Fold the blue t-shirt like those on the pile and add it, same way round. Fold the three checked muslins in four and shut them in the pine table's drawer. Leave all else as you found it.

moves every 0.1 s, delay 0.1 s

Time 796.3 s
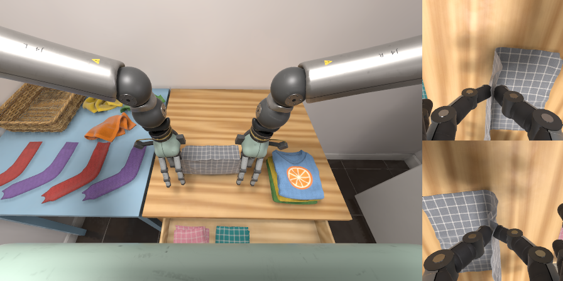C555 R530631326486599497500497400000t500491646i523578645m500507648r477578645e603525310 L474631327514599498501502600000t500510646i523415643m500492648r477422645e403520310 E500554

R500508518495499500500 L500508518494501500500
R500509518495499500500 L500508518495501500500
R500508518495499500500 L500508518495501500500e509513509
R499509517495499500500 L500509518495500500500e510518510
R499509517495500500500 L499510517496500500500e512516510
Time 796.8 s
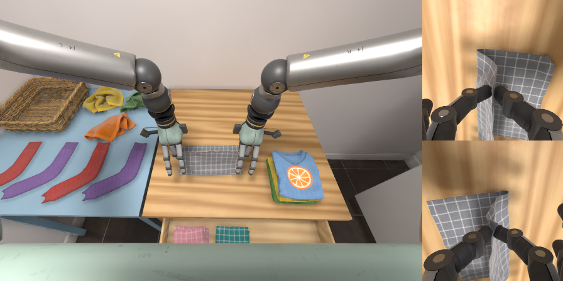C555 R530635337486598486502486401000t500491646i523578645m500507648r477578645e597528314 L473635337514598486503514599000t500510646i523415643m500492648r477422645e407525315 E500554

R500511516496500500500 L499511516496501500500
R500513515497499500500 L500512515496501500500
R500514514496499500500 L500513514496500500500
R500513514496500500500 L500513514496500500500
R500513514497500500500 L500513514497501500500e519518509
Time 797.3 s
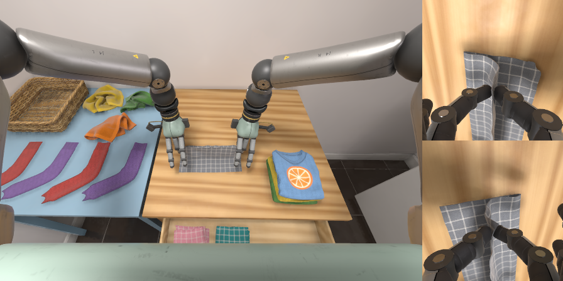C555 R529642346486596477503478403000t500491646i523578645m500507648r477578645e589533319 L473642346514596477504523597000t500510646i523415643m500492648r477422645e415532319 E500554

R500512513497499500500 L500512513497501500500e517521508
R499507508 L500507508498500500500e511514505
Le505505502
hold
hold
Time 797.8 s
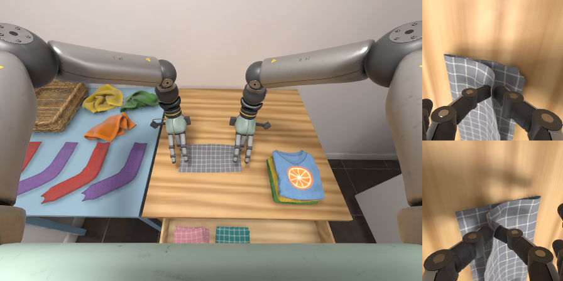C555 R529647351486595473504473404000t500491646i523578645m500507648r477578645e583537321 L473647352513595472505528596000t500510646i523415643m500492648r477422645e420538322 E500554

hold
hold
hold
hold
R501503501499500499500 L500503501
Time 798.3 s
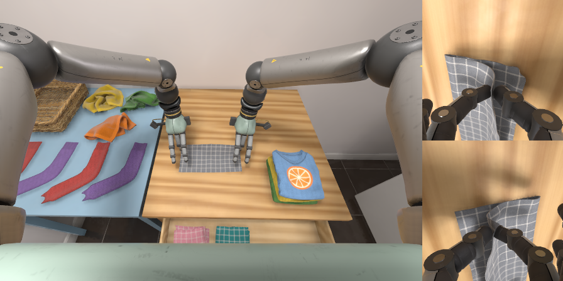C555 R529647351486595473504473404000t500491646i523578645m500507648r477578645e583537321 L473647352513595472504527596000t500510646i523415643m500492648r477422645e420538322 E500554

R501507504498500499500 L500507504499500500500
R500509505498500500500e489515504 L500508505498500500500
R500509505498500500500e491516504 L500508505
R501508505 L500508505499500501500
R500507504499500499500 L500507504
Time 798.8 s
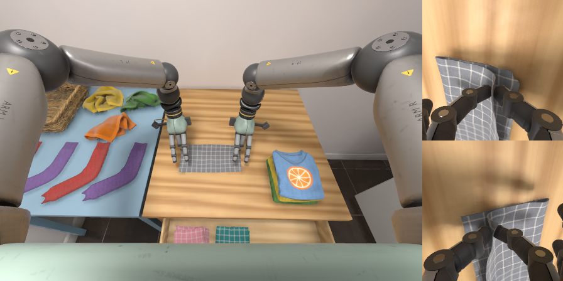C555 R529651354487594470504470405000t500491646i523578645m500507648r477578645e579542323 L473650354513595470505529596000t500510646i523415643m500492648r477422645e424541323 E500554

R500504502 L500504502499500500500
hold
hold
hold
Rt500510495i500501500m500483492r500501500 Lt500489495i500499499m500516492r500499500
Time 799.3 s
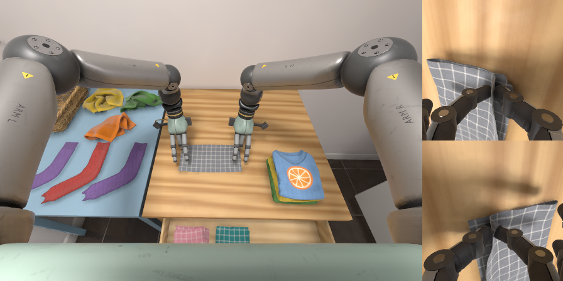C555 R529653355487594469504469405000t500491646i523578645m500507648r477578645e576544324 L473653356513594469504531595000t500510646i523415643m500492648r477422645e427543324 E500554

Rt500502497i500508496m500494495r500508496 Lt500498497i500494496m500506495r500492496
Rt500489499i500515491m500510498r500514492 Lt500510499i500487491m500491498r500485491
Rt500482499i500522485m500518498r500517490 Lt500517499i500485489m500482499r500479486
Rt500481500m500520500r500514491 Lt500518500i500488490m500481500r500483488
Rt500488500m500513500r500511492 Lt500512500i500493494m500487501r500489491
Rr500508494 Lm500495500
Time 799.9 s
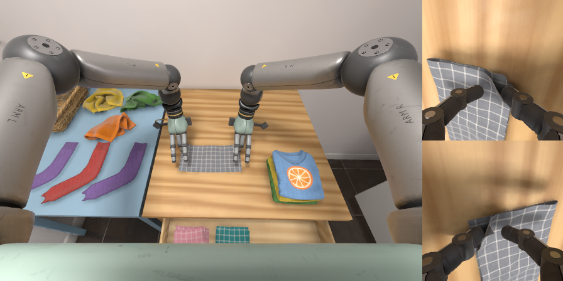C555 R529653355487594469504469405025t500478645i523598633m500521646r477595635e576544324 L473653356513594469504531595026t500522645i523401632m500479646r477402633e427543324 E500554

Ri500502498m500501500 Lt500502500
hold
hold
hold
Rr500502498
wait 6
R502500505 L499499505
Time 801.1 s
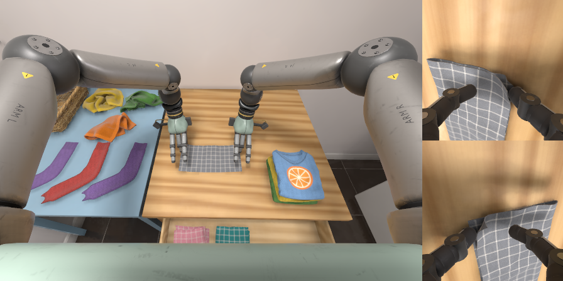C555 R529653355487594469504469405036t500472645i523603629m500526646r477601631e576544324 L473653356513594469504531595036t500528645i523397629m500474646r477398629e427543324 E500554

R503500511 L498499512e511511503
R503499514 L498500514
R503499514e486511501 L498500514
R502499513500500500500e485514503 L498498513
R503498512e483508501 L499497513
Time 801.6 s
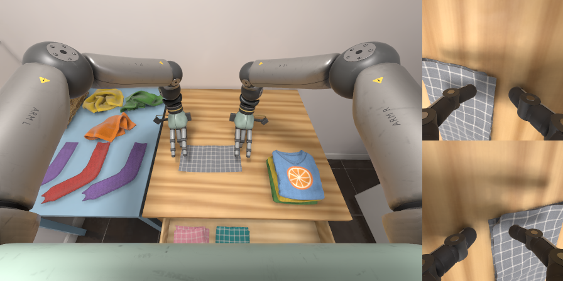C555 R531653362487594469504469405036t500472645i523603629m500526646r477601631e572546324 L472653363513594469505531595036t500528645i523397629m500474646r477398629e431546325 E500554

R502495510 L499495511e516509503
R501492508 L499492507e512507500
R500489505 L500489503
R499485501 L501486501
R499485498501501500500 L501485499501501500500
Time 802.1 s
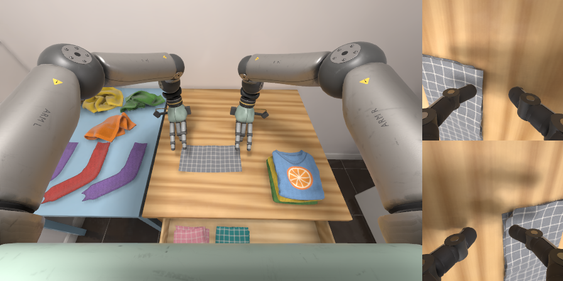C555 R531650367487594469504469405036t500472645i523603629m500526646r477601631e567547325 L472650367513594469504531595036t500528645i523397629m500474646r477398629e436547325 E500554

R499486496501502500500 L502485497502502500500
R499487493503504500500 L502487493503503500500
R498488489504505501500 L503488491504504499500
R498488487505506501500 L503488490505504499500
R497488487506506500500 L504488490506504499500
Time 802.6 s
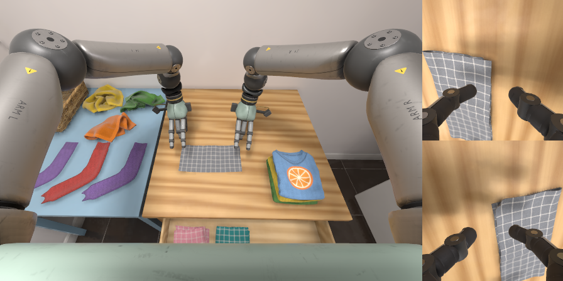C555 R530642364485596475498474403036t500472645i523603629m500526646r477601631e576541323 L473642366512596473510526596036t500528645i523397629m500474646r477398629e431541324 E500554

R497488488505506500500 L504489490505504499500
R496488488505506501500 L503489491505505498500
R497488488505506501500 L503489491505505499500
R498489489505506500500 L503489491505504499500
R498493493 L502493494
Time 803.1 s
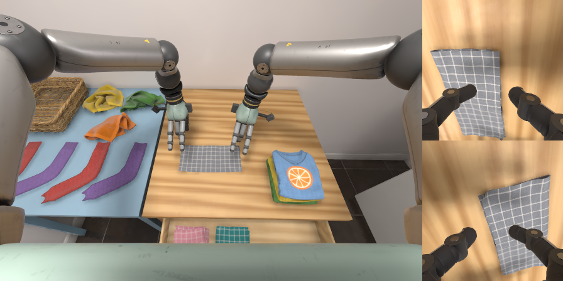C555 R529636359482598487486484402036t500472645i523603629m500526646r477601631e590537319 L476636361512598482519515597036t500528645i523397629m500474646r477398629e422535322 E500554

hold
hold
hold
hold
hold
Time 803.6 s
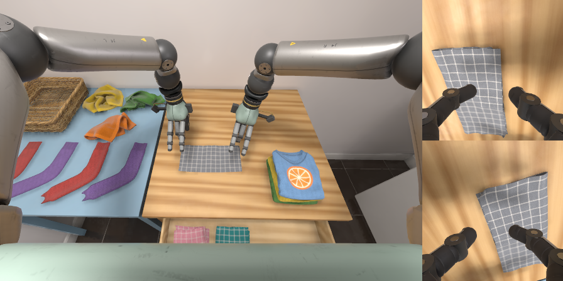C555 R528635358482598488484486402036t500472645i523603629m500526646r477601631e592536318 L476635361513598484519514597036t500528645i523397629m500474646r477398629e420534321 E500554

R497499491501507500500t500496500m500504500 L503499498501507499500t500504500m500496500
R494500485502513499500t500492500m500507500 L507500499501513499500t500507500m500493500
R494501482501515499500t500489500m500510500 L508500500500515499500t500510500m500490500
R493500482501515499500t500489500m500511500 L508500500501515498500t500512500m500489500
R493500482501515499500 L508500499501514498500t500509500
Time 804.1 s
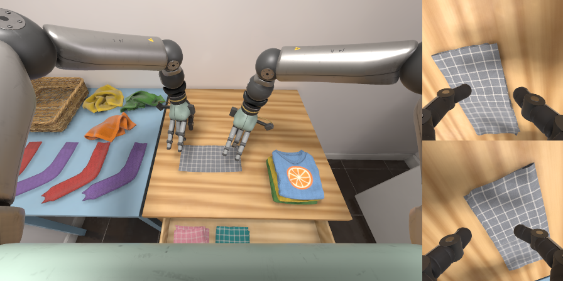C555 R526636352482598493466487407051t500465645i523603629m500533646r477601631e596538317 L478636361511598482537513592050t500534645i523397629m500467646r477398629e423533322 E500554

R492500483502515499500t500495500 L507500499501514499500
R492500483502515499500 L507500500501515498500
R492500482501515499500 L507500500501515498500
R493500482501515499500 L507500499501514499500
R493500483501515499500 L507500499500514499500
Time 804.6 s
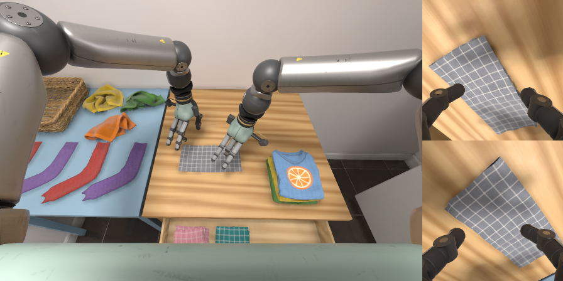C555 R522636343483599502441491420063t500459645i523603629m500540646r477601631e599540316 L483636361509598481562510578063t500541645i523397629m500460646r477398629e430532323 E500554

R493500483501515499500 L508500499500514498500
R492500483501515499500 L508500499501515498500
R489501487502515499500e490500505 L508502498501515498500
R487503492502515499500 L510503496501514498500
R487505494501515499500 L511504495501514499500
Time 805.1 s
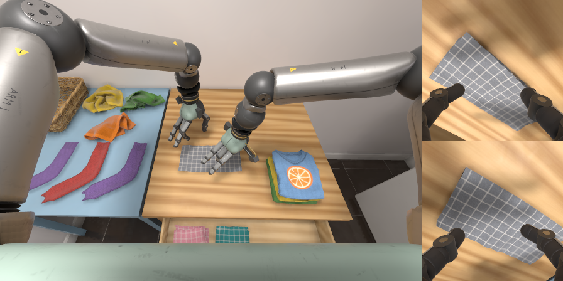C555 R517637336486599509420494440063t500459645i523603629m500540646r477601631e596541317 L487637361506598480581507558063t500541645i523397629m500460646r477398629e437531324 E500554

R487505495501515499500 L511505494501515499500
R487505496501515499500 L511505494501515498500
R487505496501515499500 L511505494501514498500
R486505495502515499500 L511505494501514499500e513509502
R487505495502515499500 L511505494500514499500e513507501
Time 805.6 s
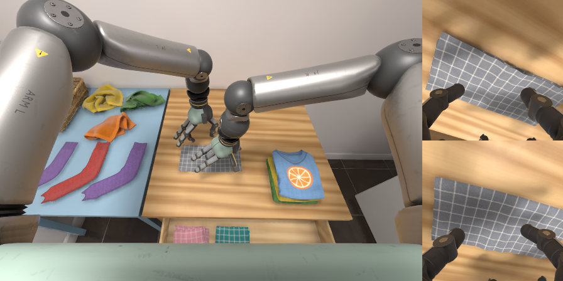C555 R510640334491599514406497466063t500459645i523603629m500540646r477601631e586544321 L494640358503598480594504533063t500541645i523397629m500460646r477398629e444531324 E500554

R487505495501515499500e475497506 L511505494500515498500e514504500
R487505496501515499500e472492505 L511504494501515498500
R486504496502515499500e471493504 L512505494501514498500
R487506495502514499500e473496503 L511506494501514499500
R491510497501510499500e479497502 L507511496501510499500e508515502
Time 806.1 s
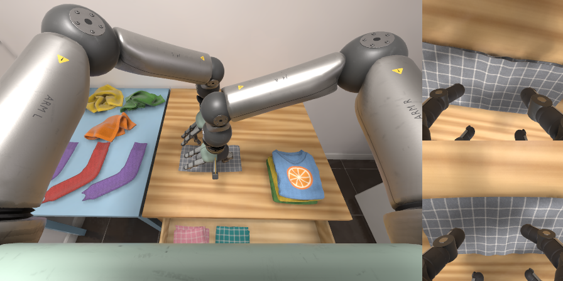C555 R504643332497598518400499491063t500459645i523603629m500540646r477601631e571542325 L500643356501598480600501508063t500541645i523397629m500460646r477398629e451533324 E500554

R495516498500506500500e485503501 L504516498501505499500
R498522498500502500500e493512501 L500522498
R500521499 L500521499
R501512499 L501512498500500500500
hold
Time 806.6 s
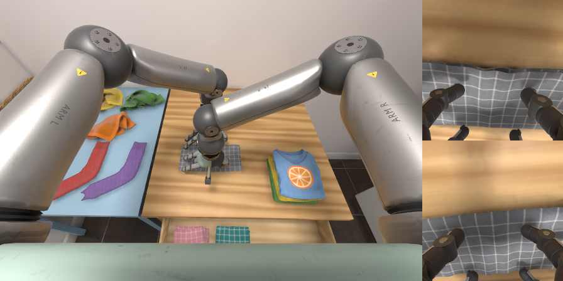C555 R501651331500598519400500502063t500459645i523603629m500540646r477601631e564544325 L502651355500598481600500498063t500541645i523397629m500460646r477398629e453540325 E500554

hold
L499499499
hold
hold
hold
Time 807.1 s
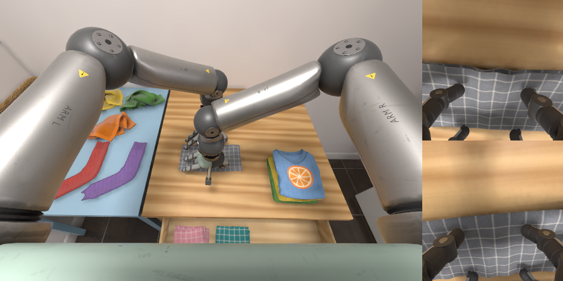C555 R502652331500598519400500501063t500459645i523603629m500540646r477601631e564545325 L502652355500598481600500498063t500541645i523397629m500460646r477398629e454541325 E500554

hold
R499501499 L500501498
R499503499500500499500 L500503498
R500504500500500498500 L499505498
R500503500 L499504498
R500502499 L500502498
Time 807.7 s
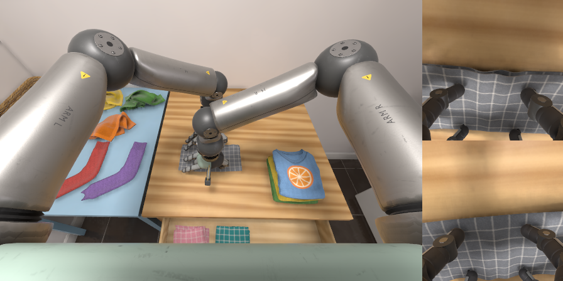C555 R501654332502598519400501501063t500459645i523603629m500540646r477601631e562546325 L502654355500598481600500498063t500541645i523397629m500460646r477398629e454542325 E500554

R500502499 L500502498
hold
Rm500501501
R500502500
L500502498m500499501
Rm500502501
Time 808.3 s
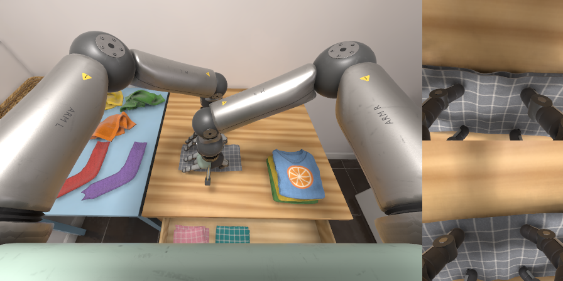C555 R501654332501598519400501501062t500459645i523603629m500539646r477601631e562547326 L502654355499598481600500498064t500541645i523397629m500460646r477398629e454542325 E500554

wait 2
Rm500503501 Lt500501500
Rm500503502
hold
Rm500504502
R501503500
Lt500501500
hold
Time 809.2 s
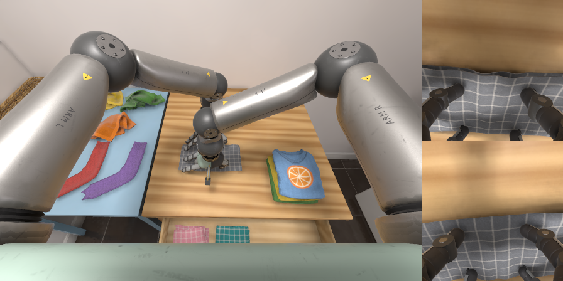C555 R501654332501598519400500501063t500459645i523603629m500539647r477601631e563546326 L502654355499598481600500498064t500541645i523397629m500460646r477398629e454542325 E500554

Rm500504501 Lm500499501
R500503499500501499500
R501503499500500500500m500505501 L500502498500500501500
R501502499500500501500 Lt500501500
hold
R500502499500500499500m500504500 L499502499
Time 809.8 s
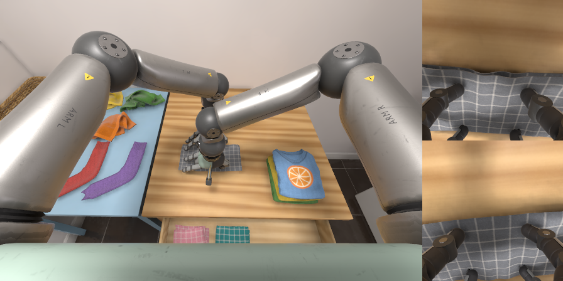C555 R501654332499598519400499501064t500459645i523603629m500540647r477601631e565547326 L502654355498598482600502498064t500541645i523397629m500460647r477398629e455542325 E500554

Rt500499500
hold
Rt500498500
Rm500503500
R499503499 Lt500502501
hold
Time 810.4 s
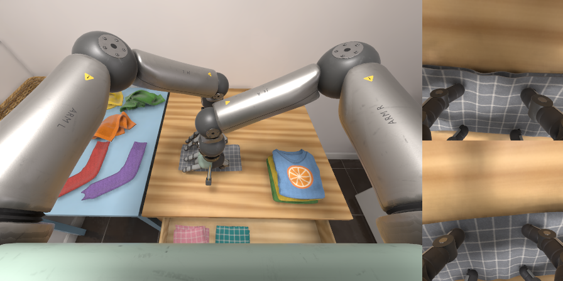C555 R501654332499598519400499502064t500459645i523603629m500540647r477601631e564547326 L502654355498598481600501498064t500541645i523397629m500460647r477398629e455542325 E500554

R500502499
Lm500498500
Rt500503500m500497500r500502498
Rt500505500m500495500
hold
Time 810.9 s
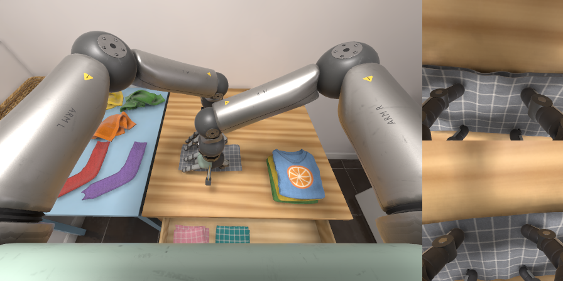C555 R501654332500598519400499502064t500459645i523603629m500540646r477601631e564547326 L502654355499598481600501498064t500542645i523397629m500460647r477398629e455542325 E500554

R500503499t500505500m500495500 Lt500502500
Rt500505500m500495500 L500501498m500498500
R501502499
Rt500505500m500495500 L500502499
Rt500501500m500499500 Lt500501500
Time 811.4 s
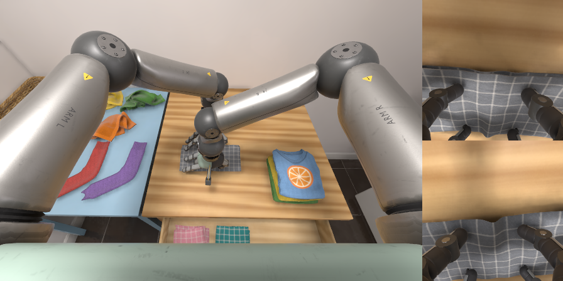C555 R501654332500598519400499502055t500463645i523603629m500535646r477600631e564547326 L502654355499598481600501498065t500542645i523397629m500459647r477398629e455542325 E500554

Rt500504500i500498502m500494500r500501499 Lm500499500
R500503499t500508499i500496504m500489498r500498502
Rt500509499i500494505m500486498r500494505
Rt500510499i500494505m500488498r500493506 Lm500500499
R499502498t500509499i500494505r500493505
Ri500494505m500498501r500495504 L499502498
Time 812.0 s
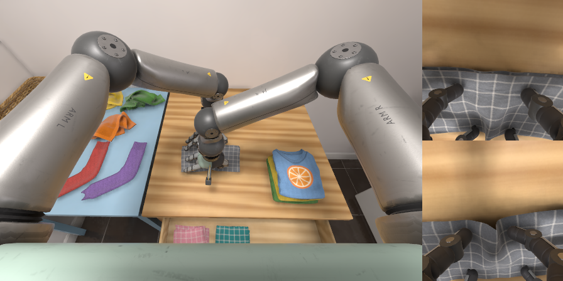C555 R502655333500598520400500502036t500469644i523597633m500522644r477596635e563547326 L502654355499598481600501498065t500542645i523397629m500459646r477398629e455542325 E500554

Rt500504500i500493505m500501501
R499502499t500502501i500497502 Lm500501501
Ri500502499m500502501r500503498 L500502499t500501500
Ri500503498r500505496
Ri500503498m500502501r500506495
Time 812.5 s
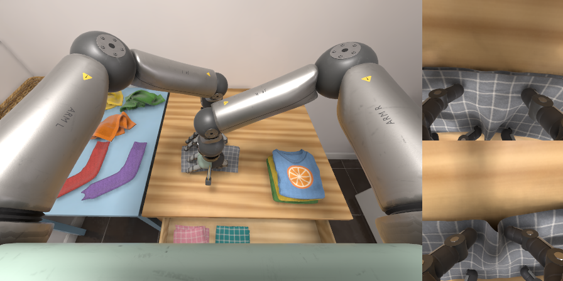C555 R502655332500598519400500502029t500473644i523591638m500521645r477591638e563547326 L502654355499598482600501498065t500542645i523397629m500460646r477398629e454542325 E500554

Ri500504497m500502501r500505496
Ri500505496r500506495
Rt500500501i500505496m500502501
Rr500505496
Ri500503498
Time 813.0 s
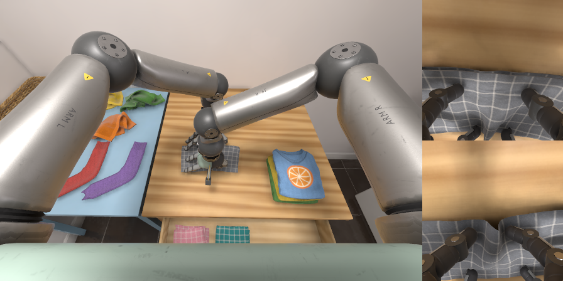C555 R502654332500598519400500502030t500473644i523598633m500522646r477596635e563547326 L502654355499598481600501498065t500542645i523397629m500460646r477398629e455542325 E500554

Rr500504496
Rt500501500 Lt500497500m500504500
Ri500502498r500502498 Lt500493500m500507500
Lt500490500m500510500
Lt500498500m500503500
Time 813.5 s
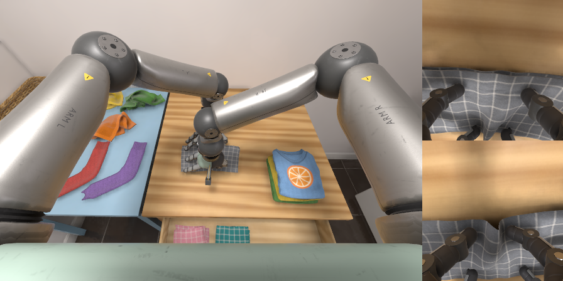C555 R501654332500598519400500502031t500473644i523599633m500522646r477597634e563547326 L502654355499598481600501498062t500541645i523397629m500461646r477398629e455542325 E500554

Lt500494500i500503502m500508499r500501501
R500502499 Lt500491499i500506505m500513498r500504503
Lt500490499i500506505m500513498r500506505
Lt500489499i500506505m500511498r500506505
L498502498t500489499i500506505m500509499r500506505
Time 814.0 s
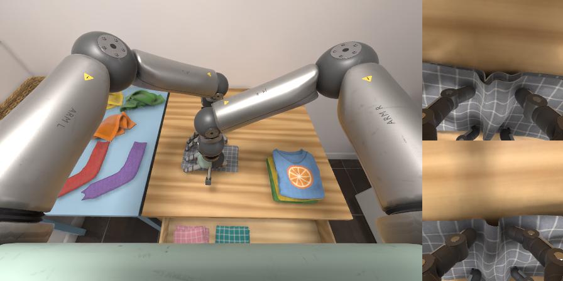C555 R502654332500598519400500502031t500474644i523598633m500522646r477598633e564547326 L502654355499598482600501498044t500535644i523401632m500473645r477400631e455542325 E500554

Li500507505m500505499r500507505
Lt500494500i500507504m500502501r500507504
R499503499 Li500504503m500499501r500507504
Li500503501r500504503
R499502499 L498503499i500501500m500498501r500500501
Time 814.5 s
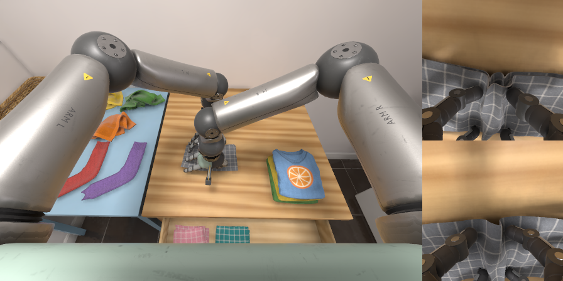C555 R501654332500598519400500502031t500474644i523598633m500522646r477598633e564547326 L502655355499598482600501498025t500524644i523411640m500482645r477411638e454542325 E500554

Lt500499501i500496497r500497499
Lt500500501m500498501r500495497
L498502499i500493496m500498501r500494496
Li500495496r500494496
Li500496497r500495496
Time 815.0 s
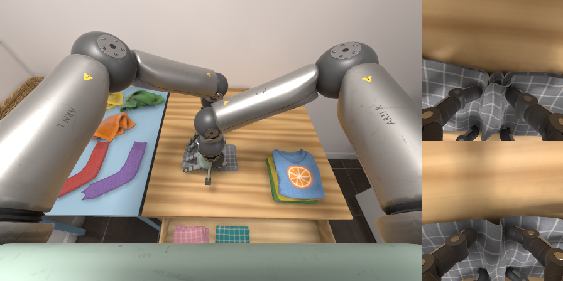C555 R501654333500598519400500502031t500474644i523598633m500522646r477598633e563547326 L502654355499598482600501498026t500524644i523407637m500481645r477407637e454542325 E500554

Li500496496m500498501r500497497
Li500494495r500498498
Lt500502501m500496501r500498498
Lt500509501i500494495m500489501r500497498
Lt500517501i500493494m500481501r500496497
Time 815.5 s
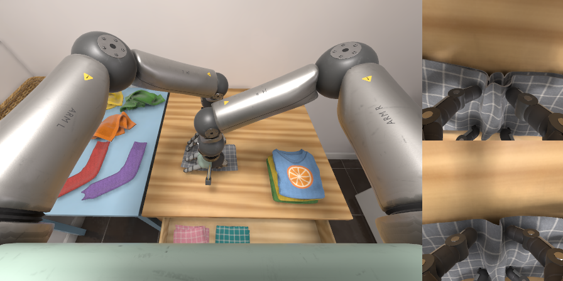C555 R501654332500598519400500502031t500474644i523598633m500522646r477598633e563547326 L502654355499598481600501498026t500524644i523404635m500480646r477402633e454542325 E500554

L499502499t500519501i500496496m500480501r500496497
Lt500519500i500497497m500482500
Lt500516500m500486500
L499501498t500513499m500489499
Lt500511500
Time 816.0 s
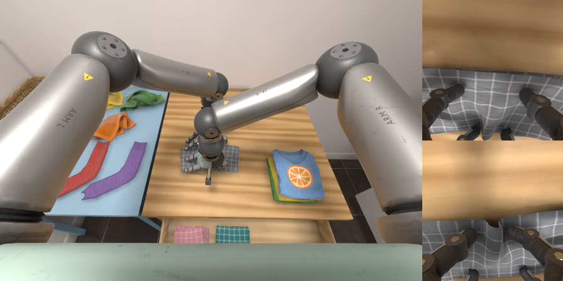C555 R501654332500598519400500502031t500474644i523598633m500522646r477598633e564547326 L502654355499598482600501498062t500540645i523398630m500460646r477397629e455542325 E500554

L500501499t500509500m500495500
R500502498 L501501499t500497501m500504501
Lt500490500i500504503m500513500r500503502
Lt500486500i500506505m500518499r500507506
Li500506505
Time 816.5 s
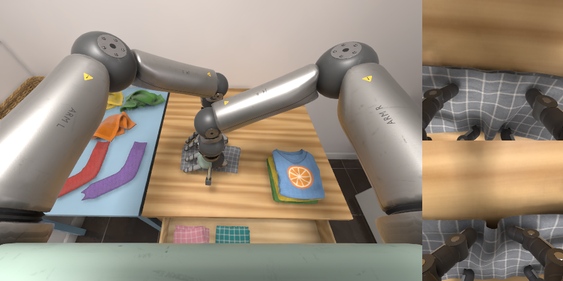C555 R502654332500598520400500502031t500474644i523598633m500522646r477598633e564547326 L502654355499598481600501498073t500546645i523399630m500456646r477398630e455542325 E500554

Lt500489499i500506505m500510499r500506505
Lt500491499i500506505m500505500r500506505
Lt500493500i500507505r500506505
Li500506504m500501500r500503502
Li500502501m500500501r500498499
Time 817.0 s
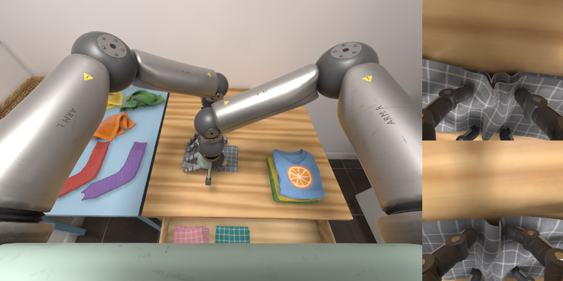C555 R501654332500598520400500502031t500474644i523598633m500522646r477598633e564547326 L502654355499598481600501498045t500534644i523408637m500471645r477407637e455542325 E500554

Li500499499r500495496
Li500496497r500492494
Li500495496m500499500
Li500494496r500493495
Lr500495496
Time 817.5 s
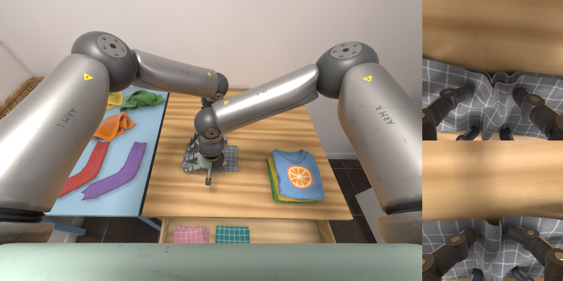C555 R501654332500598520400500502031t500474644i523598633m500522646r477598633e564547326 L502654355499598482600501498043t500532644i523408637m500471646r477405636e455542325 E500554

L498502499499500500500i500496497
R499502499500500499500 L498502499499500499500r500498498
L498502498500500498500i500498498
R499502498499500499500 Li500498498r500499499
R500502498 Lm500498501
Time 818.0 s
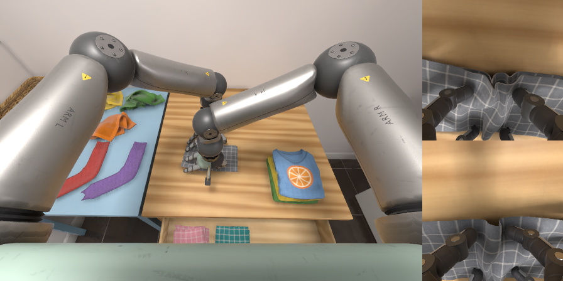C555 R501654332501598520400501502030t500474644i523598633m500522646r477598633e563547326 L502654355501598481600499498043t500531644i523402633m500471645r477402633e453542325 E500554

R500502499500500500500 L499501499
Li500499499
Lr500497497
L499502499m500498501
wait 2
Rt500498501i500504496m500504501r500503498 Lt500502501i500499500m500496502r500497498
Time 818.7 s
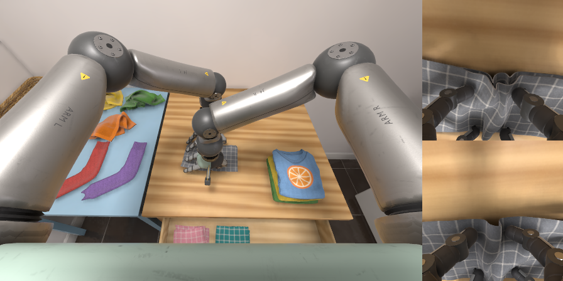C555 R501654332501598519400501502030t500474644i523598633m500522646r477598633e562547326 L502654355501598481600499498042t500531644i523400631m500472645r477403634e453542325 E500554

Rt500488502m500514502 Lt500511501i500499499m500487502
Rt500478501m500525501r500504496 Lt500522501i500498499m500476502r500496496
Rt500475500m500527501r500503497 Lt500524500m500474501r500496496
Rt500477499m500525500 Lt500522499i500497497m500474500r500497497
R500503499t500480498i500504496m500523499 Lt500515498m500478498
